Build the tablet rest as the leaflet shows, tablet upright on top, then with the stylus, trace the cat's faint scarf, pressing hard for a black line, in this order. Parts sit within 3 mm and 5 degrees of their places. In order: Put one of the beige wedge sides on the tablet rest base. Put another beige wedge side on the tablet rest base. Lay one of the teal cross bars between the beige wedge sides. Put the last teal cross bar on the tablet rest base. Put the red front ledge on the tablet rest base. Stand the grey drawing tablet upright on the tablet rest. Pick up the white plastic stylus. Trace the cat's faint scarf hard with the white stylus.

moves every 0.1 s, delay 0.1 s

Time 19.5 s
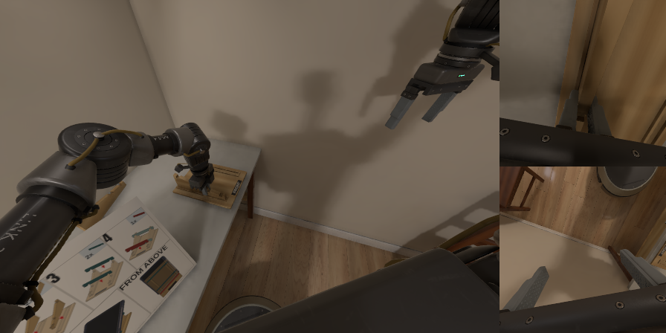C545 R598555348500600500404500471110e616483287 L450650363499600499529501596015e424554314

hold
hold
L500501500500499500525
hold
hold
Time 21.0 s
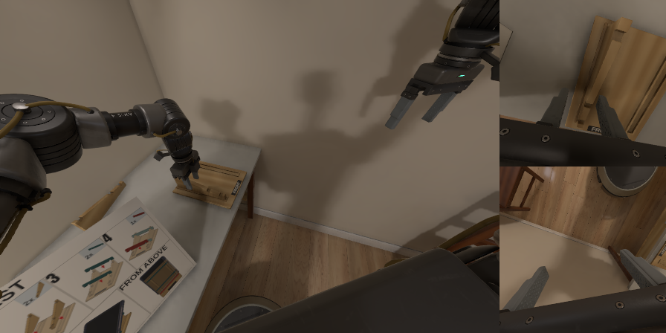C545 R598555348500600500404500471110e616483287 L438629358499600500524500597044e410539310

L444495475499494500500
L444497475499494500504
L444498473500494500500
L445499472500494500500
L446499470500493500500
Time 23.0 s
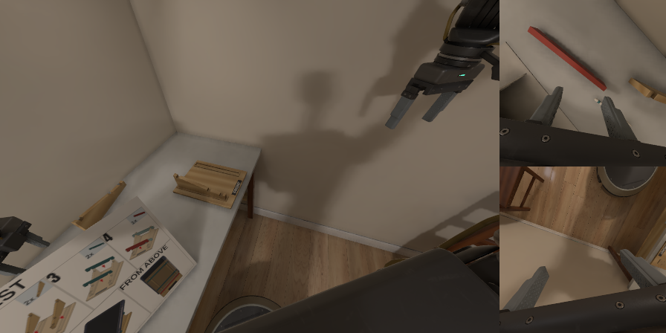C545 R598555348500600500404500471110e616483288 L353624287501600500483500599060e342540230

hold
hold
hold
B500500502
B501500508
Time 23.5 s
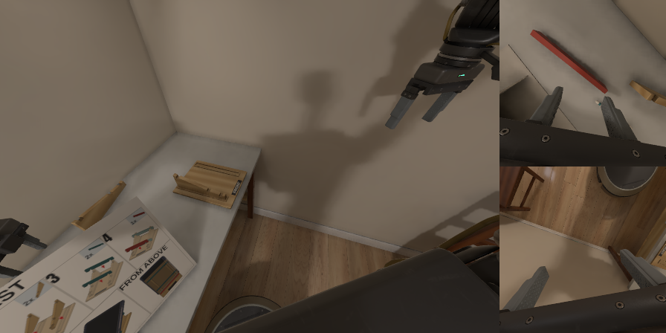C545 R598555348500600500404500471110e616483287 L353624286500600500483500598060e342540230

B503500518
L499500500 B505500529
R498500501 B506500539
L498501499 B507500548
R498499500 B509500556
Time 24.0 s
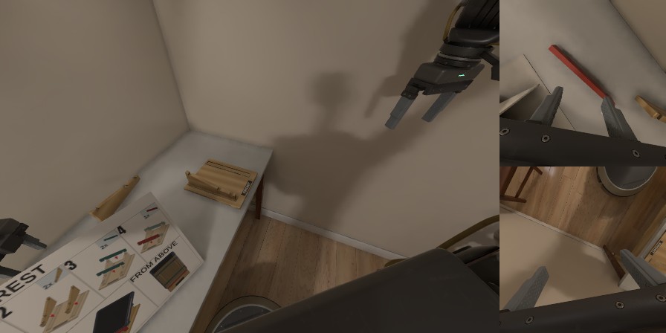C545 R597555348500600500404500471110e617483285 L353624286500600500483500598060e342540232

R499499500 B510501564
R499500501 B511501570
L499500499500499500500 B512501576
L499500499 B513501578
B513501584
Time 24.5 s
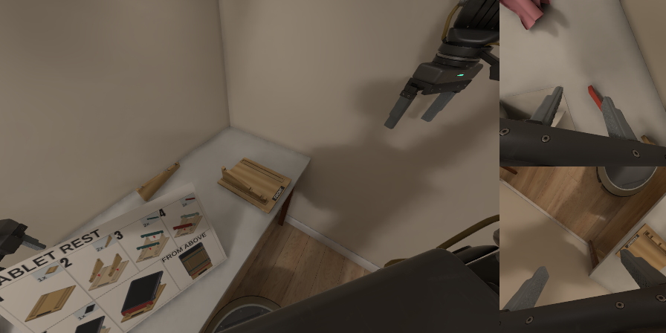C545 R597555349500600500404500471110e617482284 L352624285500600500482500598060e342540233

B513501586
R499499500 B513501585
B514501585
B513501582
B512501578
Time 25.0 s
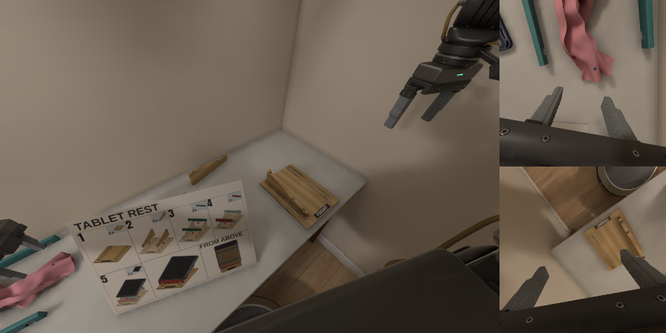C545 R597555349500600500404500471110e617482284 L353624285500600500482500598060e342540233

R501500499 B512501574
B511501568
B510501560
B508501553
R501500499 B507500544
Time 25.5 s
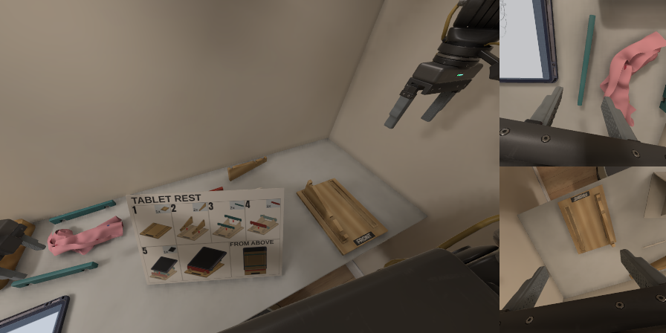C545 R597555349500600500404500471110e617482285 L353624285500600500482500598060e342540231

L501499500 B505500534
L501499501 B504500525
R502500499 B502500514
L501500501500501500500
R502500499
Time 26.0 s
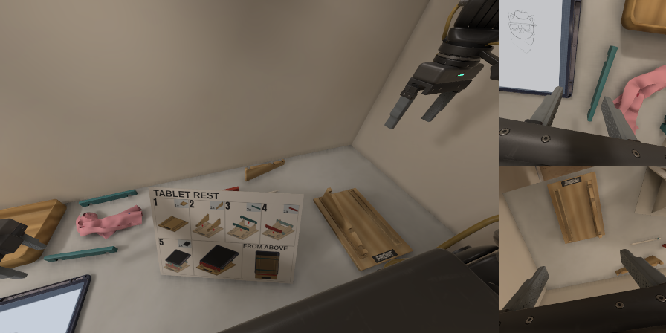C545 R597555348500600500404500471110e616482287 L353624286500600500482500598060e342540229

L501499500
hold
hold
hold
hold
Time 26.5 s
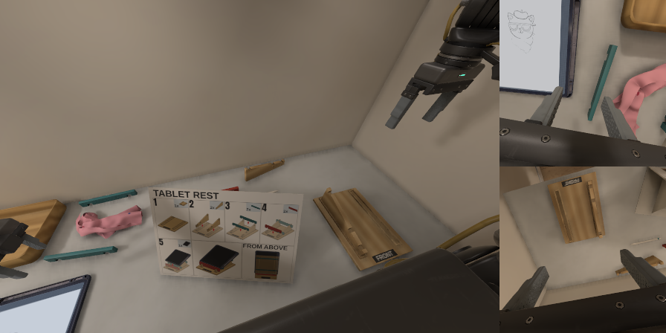C545 R598555348500600500404500471110e616483287 L353624286500600500483500598060e342540229

R502500499
R506500498501501501500
R510501497
R514502495501501501500
R518503494502502502500
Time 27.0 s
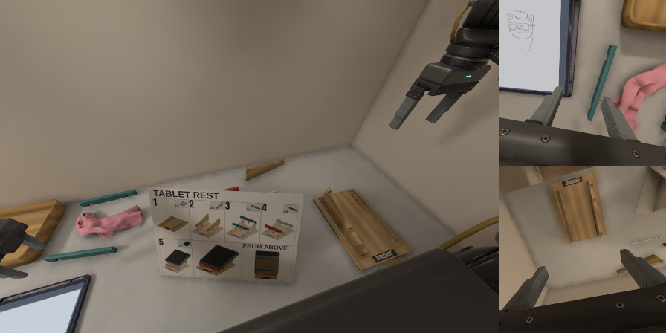C545 R600555348499600501404499472110e618483286 L353624286500600500483500598060e342540229

R522505492503503503500e517509483
R525508490503503504500e519511481
R527511488503502504500
R528514488503502504500
R528518487503502505500
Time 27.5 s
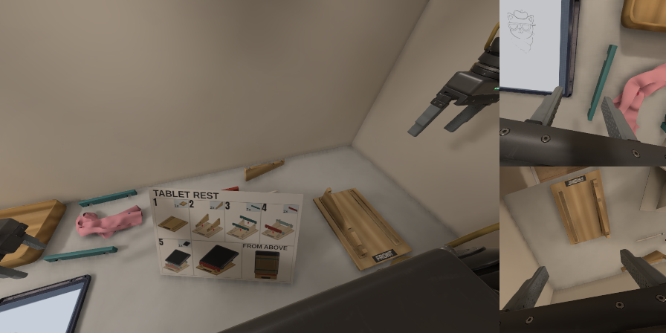C545 R612559343493600506403495476110e627489278 L353624286500600500483500598060e342540229

R527522486502501506500
R524526486502500506500
R520531487502499507500
R515535488502498507500
R510539490502497508500
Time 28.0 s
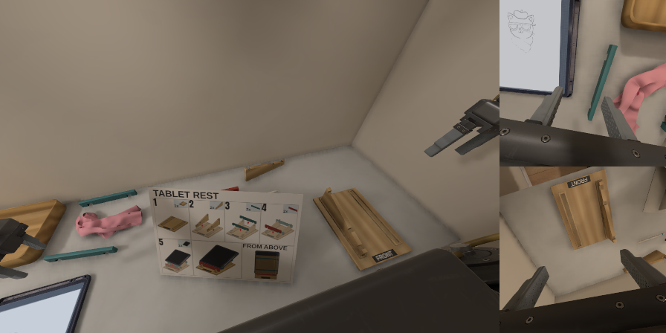C545 R624572337481598510404484476110e640503268 L353624286500600500483500598060e342540229

R504541493502495507500e520541493
R498543496502493507500e519545499
R491545500501491507500e517547504
R484544503502489507500e513546510
R478541506502487506500e510545514
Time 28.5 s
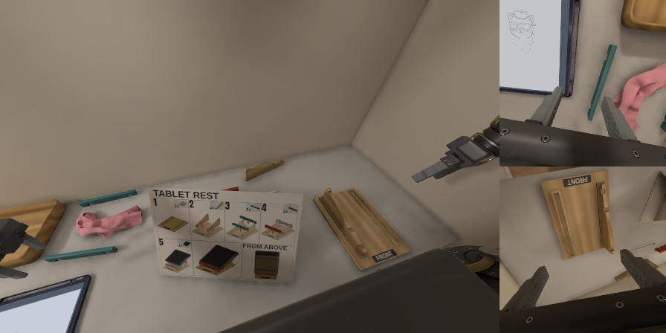C545 R623593335468594510410473465110e650525266 L353624286500600500483500598060e342540229

R473538509503485505500e506543520
R470535511503485504500e502538524
R467531513503484503500e499533528
R466528515503483501500e496528533
R466525515503483500500e493523535
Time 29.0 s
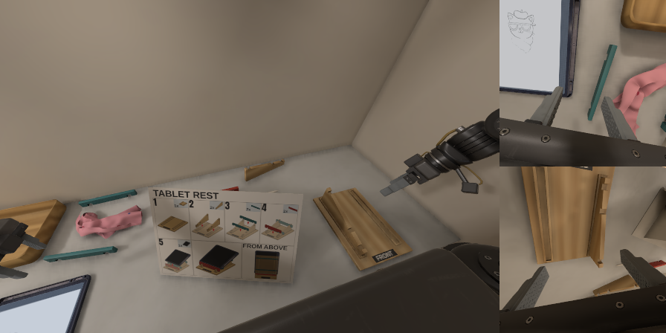C545 R609611339458591504425469441110e653545276 L353624286500600500483500598060e342540229

R466523515503483498500e490518538
R469520515502484496500
R472519514502486494500
R478517513501488492500e485501536 Le501500500
R483514512501489491500e485495533
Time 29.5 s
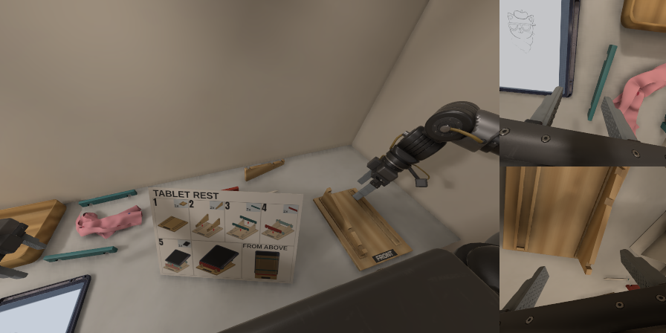C545 R594622347464593497442475422110e648553294 L353624286500600500483500598060e342540229

R488509514502489490500e484490531
R492508512502490489500e485488528
R496504511503492489500e485486523
R500502510503493489500e486484520
R503500510503494490500e487485517
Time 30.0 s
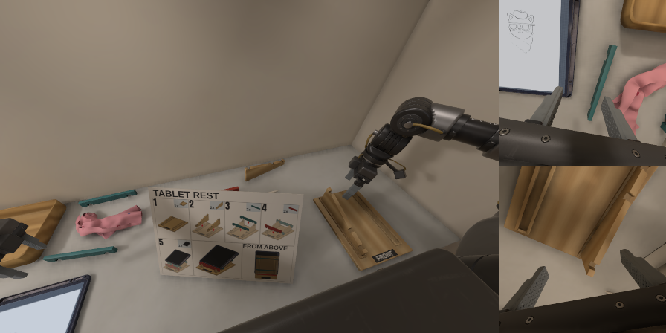C545 R589626353482598495453487413110e640549309 L353624286500600500483500598060e342540229

R504498510502495491500e490486514
R505497509502496492500e490487512
R505497507502496493500e492489509
R505497506502497494500e493490507
R504497504502498495500e496491504
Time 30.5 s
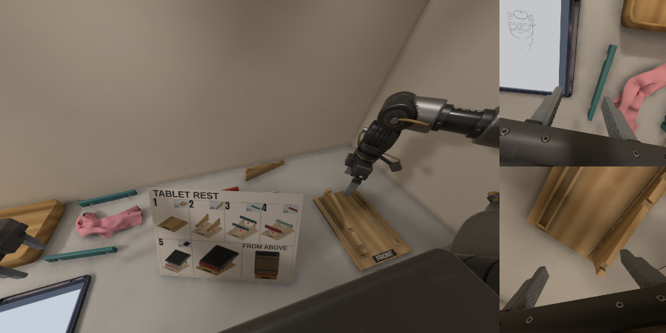C545 R591625357496600498459497409110e634542315 L353624286500600500483500598060e342540229

R503498503
R502499501501499498500
hold
hold
R490501505500497500497 L496507506502500500500
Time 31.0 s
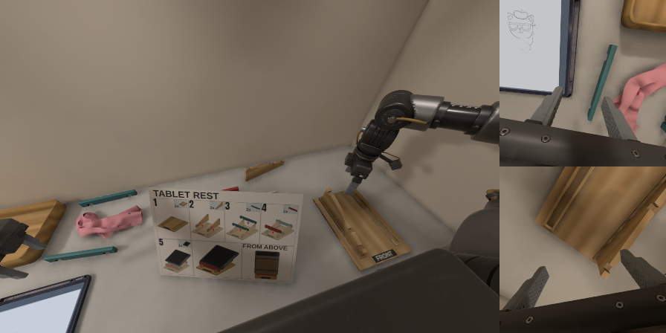C545 R592625358500600500461500408110e633540317 L353625286500600500483500598060e342540229

R479502510501493500491 L491514514505500501500
R466504517502489499500 L486522521507501501500
R457505521503486499493 L484525525508501501500
R451506525504483499500 L485523522508501501500
R449506526505483499493e460494532 L489517516507500501500
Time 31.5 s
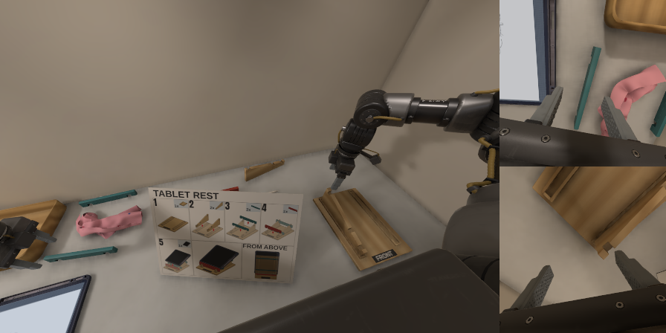C545 R578626365501600503477503403095e624538326 L347633294499600509484491598060e342543231

R448506525505482500500e456495531 L494508508504500501500
R448506525505482500493e456496528
R448506526504482500500
R448506526504482501494
R447506525505482501500
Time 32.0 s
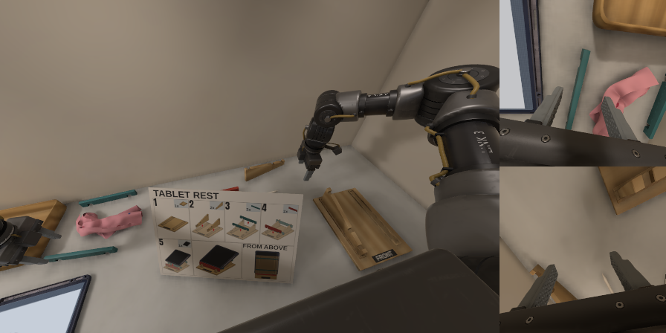C545 R552630378500599511507511401075e602536341 L345636297498599513484486598060e342545232

R447506525505482501493 L500500500
R447506526505482501500
R447506526504482502495e454504513
R449505525504483502500
R455505522504485502497
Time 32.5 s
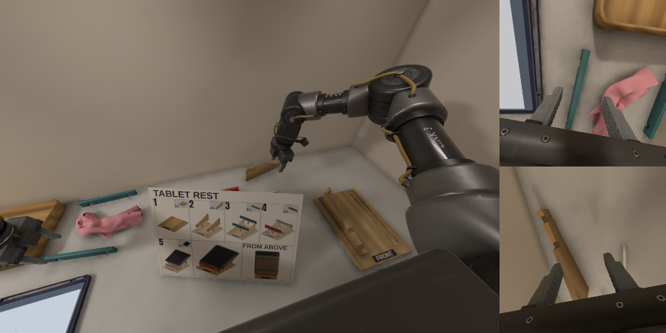C545 R525633390493598516537518409063e580538349 L345636297498599513484486598060e342545232

R465504516504488502500
R476502511503492501500
R488501506
R496500503
R501500501500500501500
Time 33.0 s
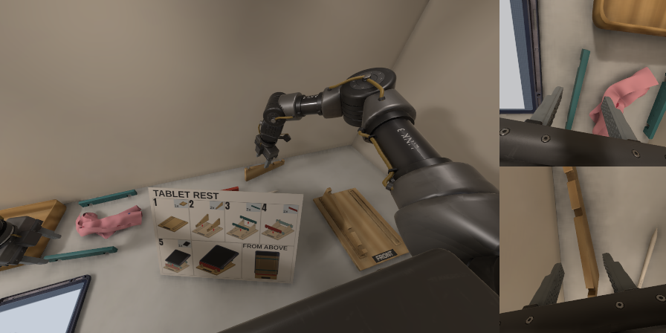C545 R512634396489598519550522416060e565541351 L345636297498599513484486598060e342545232

hold
hold
R500510500500500500488
R500522500500499500476
R501535500
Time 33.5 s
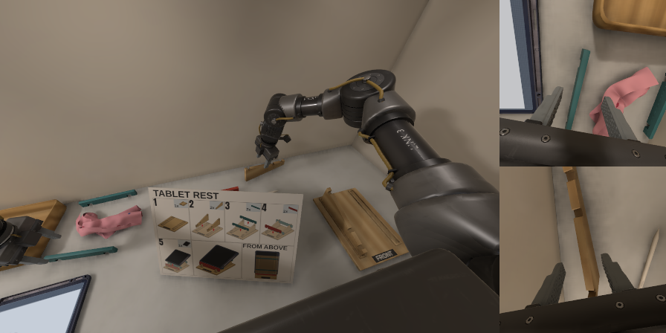C545 R512637396488597519550522416049e566542351 L345636298498599513484486598060e342545232

R501539501
R501535501
R500525500
R500513499
R500505499e498500501
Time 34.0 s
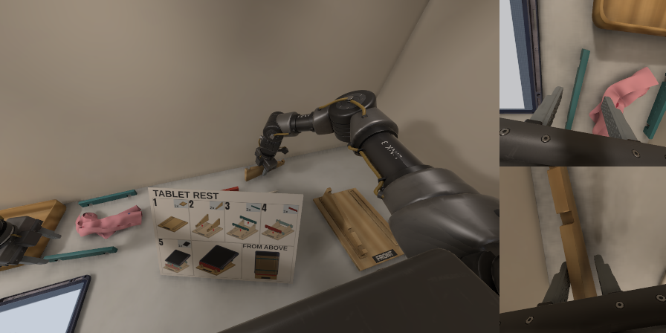C545 R512652396488598519551522417036e564553352 L345636297498599513484486598060e342545232

hold
R500500500500500500464
hold
hold
hold
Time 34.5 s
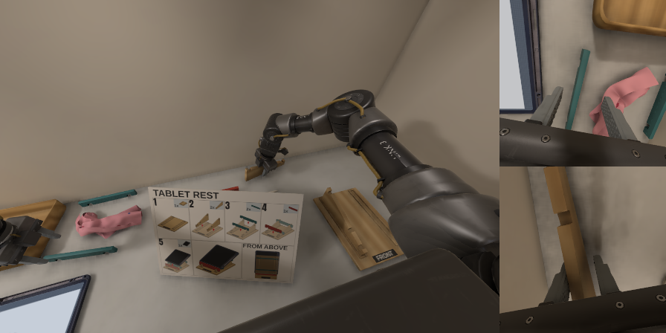C545 R512653397488598519551522417026e563553352 L345636298498599513484486598060e342545232

hold
hold
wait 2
R499490499500502500500 L500511500500500500489
R495479496499505499500 L500523500500500500476
R486469489498514499500 L500534499
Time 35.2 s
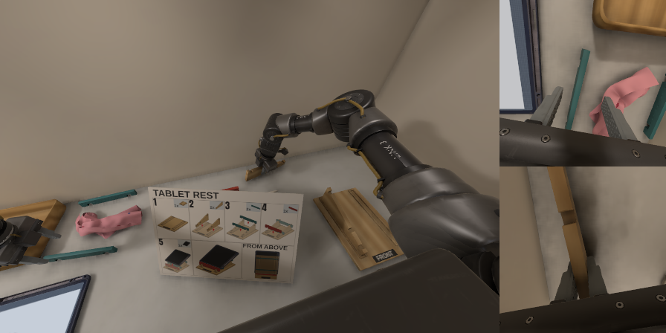C545 R512652396488598519550522416015e563552352 L345637298498599513484486598056e342546232

R476467480495523498500 L500538499501500500500
R470468475493529498500 L500535499e500518506
R466471472492531498500 L500527500501500500464e500516505
R466474472492532498500 L500514500e500509502
R466475472492533499500e462485494 Le499504500
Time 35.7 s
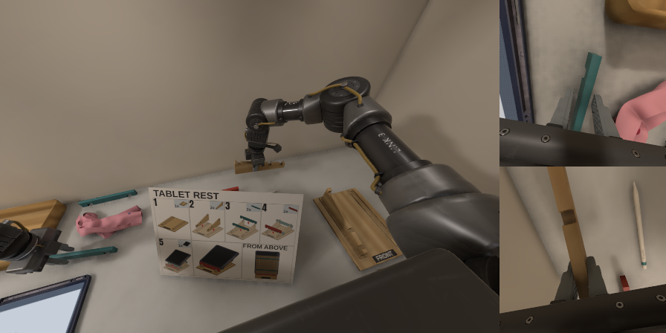C545 R501637387497599514516514402015e553545351 L345654297498599514484486598021e342554236

R468476473493531500500e466480492
R470478475493528501500e472481492
R476483480494522501500e481489494
R483487487496516502500e488491496
R491494493498509501500e494493497
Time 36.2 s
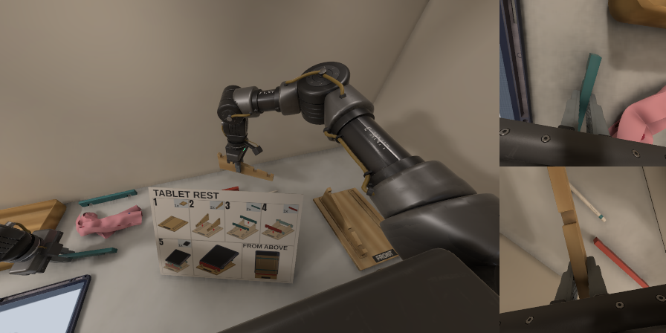C545 R486626375501600502466502406015e538537348 L345655297498599514484486598011e342555235

hold
hold
hold
R500487500 L500489500
R500473500e500475494 L501478501
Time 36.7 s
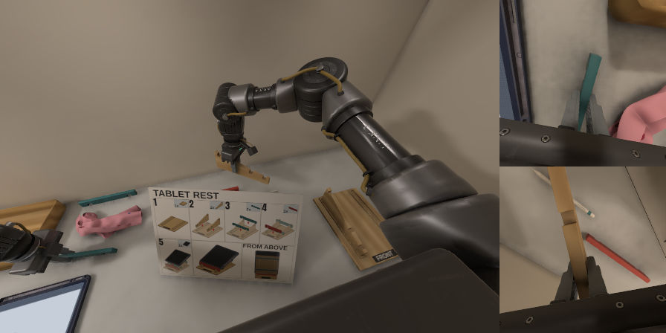C545 R484624373500600500459500409015e536535347 L345655297498599514484486598011e342555235

R500457500e501465491 L507463505499497500500
R501451499e500461488 L516456509499492500500
R500456499e499465488 L526455516498487499500
R501468500e499474490 L533459521497484499500
R500484500e499487494 L538464524496481499500
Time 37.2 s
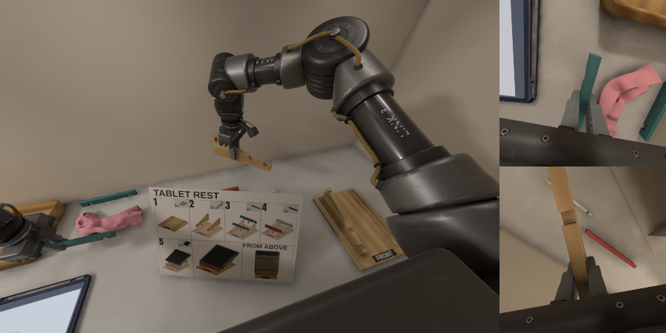C545 R483605373500600500459500409015e536521343 L352637302497599513472487595011e342548237

L540467526497479499500e516475543
L543470527497478498500e520466544
L543470527497478498500e524464544
R501499500 L543471526497479498500e527466542
L543471526497478498500e530469540
